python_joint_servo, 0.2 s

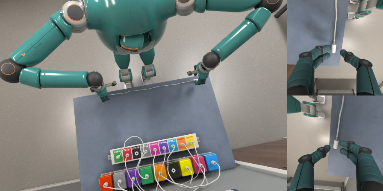R joints 89 77 -86 139 78 -75 75, 315 -216 47, -3 -3 -100, 99 16 -3, 24, tips 0 -21 145, 12 20 146, -12 20 146. L joints 91 96 -94 137 81 -66 64, 320 316 50, -3 2 -100, -100 -2 3, 24, tips 0 21 145, 12 -20 147, -12 -20 146. Torso joints 438. Base. Camera 618 -48 992, -26 5 -97, 18 98 0
right.servo_j([1.548, 1.336, -1.493, 2.430, 1.353, -1.310, 1.309])
right.gripper.move(0.024)
right.move_thumb(0.000, -0.021, 0.145)
right.move_index(0.012, 0.020, 0.146)
right.move_middle(-0.012, 0.020, 0.146)
left.servo_j([1.583, 1.668, -1.638, 2.385, 1.411, -1.149, 1.114])
left.gripper.move(0.024)
left.move_thumb(0.000, 0.021, 0.145)
left.move_index(0.012, -0.020, 0.147)
left.move_middle(-0.012, -0.020, 0.146)
torso.move(0.438)
base.move(0.000, 0.000, 0.000)

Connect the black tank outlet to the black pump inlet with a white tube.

right.servo_j([1.546, 1.335, -1.493, 2.426, 1.353, -1.309, 1.310])
right.move_thumb(0.000, -0.021, 0.146)
right.move_index(0.012, 0.021, 0.147)
right.move_middle(-0.012, 0.020, 0.147)
left.servo_j([1.582, 1.661, -1.639, 2.380, 1.414, -1.152, 1.107])
left.move_thumb(0.000, 0.022, 0.146)
left.move_index(0.012, -0.019, 0.147)
